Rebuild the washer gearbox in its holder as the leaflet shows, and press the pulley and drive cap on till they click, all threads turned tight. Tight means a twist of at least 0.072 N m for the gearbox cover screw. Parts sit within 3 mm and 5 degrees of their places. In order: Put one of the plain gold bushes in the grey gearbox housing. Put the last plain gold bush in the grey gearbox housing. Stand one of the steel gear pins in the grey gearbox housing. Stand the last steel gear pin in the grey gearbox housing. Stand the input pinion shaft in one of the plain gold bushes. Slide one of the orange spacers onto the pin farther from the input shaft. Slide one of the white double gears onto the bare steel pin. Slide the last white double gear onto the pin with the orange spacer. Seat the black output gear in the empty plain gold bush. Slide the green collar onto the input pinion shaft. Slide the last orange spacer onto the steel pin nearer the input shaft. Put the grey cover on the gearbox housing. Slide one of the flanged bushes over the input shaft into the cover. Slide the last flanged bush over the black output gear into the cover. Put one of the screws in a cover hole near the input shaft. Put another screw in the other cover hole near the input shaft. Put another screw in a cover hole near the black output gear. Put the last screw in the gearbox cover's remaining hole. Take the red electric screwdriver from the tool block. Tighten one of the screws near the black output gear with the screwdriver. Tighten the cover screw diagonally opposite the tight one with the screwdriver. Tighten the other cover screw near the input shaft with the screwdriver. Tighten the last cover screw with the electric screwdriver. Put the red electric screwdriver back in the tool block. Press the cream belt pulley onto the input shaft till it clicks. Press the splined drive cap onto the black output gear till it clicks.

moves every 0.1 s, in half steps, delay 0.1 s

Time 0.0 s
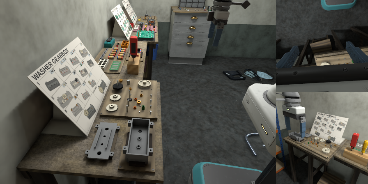C535 R589562435500600499484499401110e640455375

hold
B504500500
B513500500
B525500500
B535500500
B540500500
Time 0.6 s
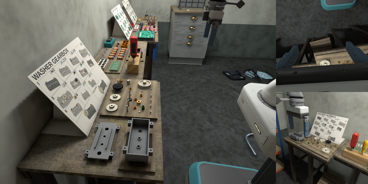C535 R577562437500600499484499401110e631455376

B540500500
B536500500
B527500500
B514500500
hold
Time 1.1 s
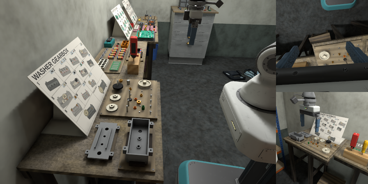C535 R564562439501600499484499401110e616455379

hold
hold
hold
hold
R488512496501492502495
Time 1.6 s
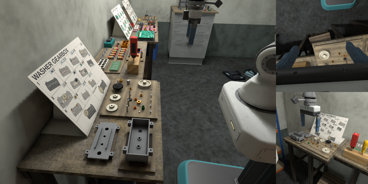C535 R564562439500600499485499401110e615455379

R469528490503484501483
R449548483503474501500
R437560479502466499482
R430566477500462500500
R427568476500460500485
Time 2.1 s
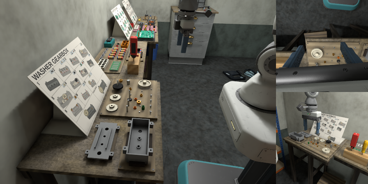C535 R551574435500600501508501400081e605457387

R427568476501460502500
R427568476501460502486
R427568476499460503500
R427568476498460501486
R429568475500460500500
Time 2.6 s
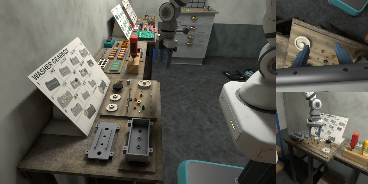C535 R532592428500600500543500410050e585464396

R427568476501460502485
R427568476501462502500
R430570477501462502489
R439580480501466502500
R451588484500472500500
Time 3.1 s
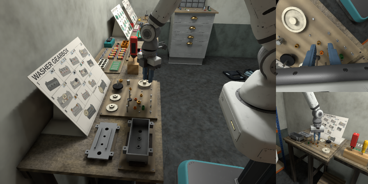C535 R514611422500600501571501430026e563477400

R469578490500484500500
R485558495501492502500
R497528499
hold
hold
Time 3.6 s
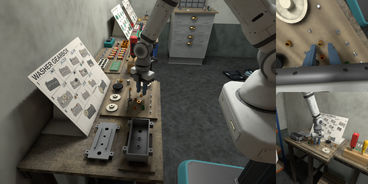C535 R510624421499600501577501436026e554486402

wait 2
R501506504
R500512506
R500516504
R501514502
R500510500
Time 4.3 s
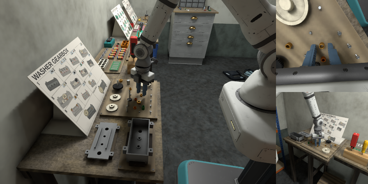C535 R510626422499600501577501436026e553487403

hold
hold
R502500499500500500483
hold
R500500500
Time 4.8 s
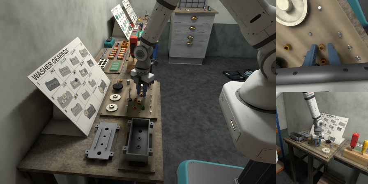C535 R510627422499600501577501436016e552488404

hold
hold
hold
R500500500500500500496
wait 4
R501480497
R501462491500498500500
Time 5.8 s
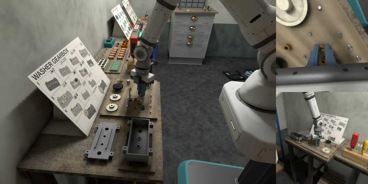C535 R510626421499600501577501436012e553487403

R498452460500488500500
R496458427499478498500
R496470403499472498500
R495480395498470501500
R496486393498470501500
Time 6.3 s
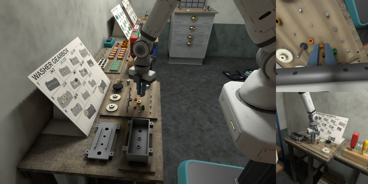C535 R509617403499600501587501451012e557479391

R494486393500470500500
R494486393500470500500
R494486393498468501500
R496488393497468499500
R495494395499470498500
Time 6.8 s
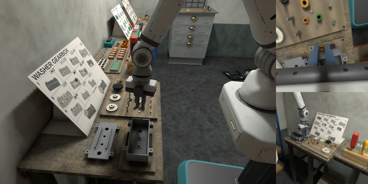C535 R508614375499600501597501478012e558477375

R494520410500476500500
R498548430498480501500
R498558460
R497548486498496501500
R500526500
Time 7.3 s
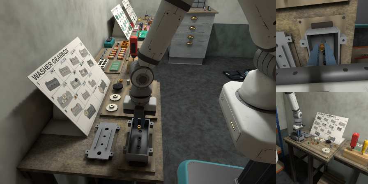C535 R508624360500600500600500492012e551483366

R501508502
hold
hold
R506502504
R509504507499500498500
